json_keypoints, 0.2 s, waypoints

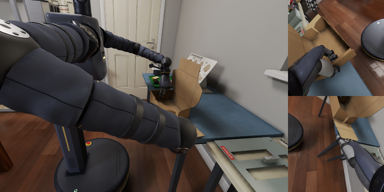R 370 -437 782, -4 -5 -100, 53 84 -7, 28, tips 57 103 75, 26 139 102, 4 153 102, -18 145 97, -40 123 85. L 484 80 789, -4 20 -98, 9 98 19, 10, tips 16 -36 123, 22 -61 125, 6 -60 124, -10 -43 56, -22 -41 51. Base. Camera 209 -732 1182, 17 88 -44, 98 -16 6
{"right": {"points": [375.2, -430.8, 901.6, 357.4, -457.4, 783.5, 382.9, -416.9, 780.2], "thumb": [56.7, 103.4, 74.6], "index": [26.0, 139.4, 101.9], "middle": [4.1, 153.2, 101.6], "ring": [-18.1, 145.3, 97.2], "little": [-40.1, 122.8, 85.1]}, "left": {"points": [489.8, 56.5, 906.6, 485.8, 94.9, 792.0, 483.2, 65.8, 786.2], "thumb": [15.5, -35.8, 123.4], "index": [22.0, -61.4, 124.6], "middle": [6.3, -59.6, 124.2], "ring": [-10.3, -43.4, 56.2], "little": [-22.2, -41.4, 50.9]}, "base": [0.0, 0.0, 0.000]}

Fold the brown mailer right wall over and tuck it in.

{"right": {"points": [375.2, -430.7, 901.5, 357.5, -457.1, 783.3, 382.9, -417.0, 780.1], "thumb": [54.9, 104.3, 74.6], "index": [26.3, 142.4, 98.1], "middle": [4.0, 153.2, 101.6], "ring": [-18.0, 145.3, 97.3], "little": [-40.0, 122.6, 85.6]}, "left": {"points": [489.9, 56.5, 906.2, 486.4, 99.6, 792.5, 482.8, 61.3, 784.9], "thumb": [14.5, -28.8, 123.4], "index": [22.0, -67.4, 124.6], "middle": [6.3, -65.6, 124.2], "ring": [-10.3, -41.4, 59.2], "little": [-22.2, -41.4, 52.9]}, "base": [0.0, 0.0, 0.001]}
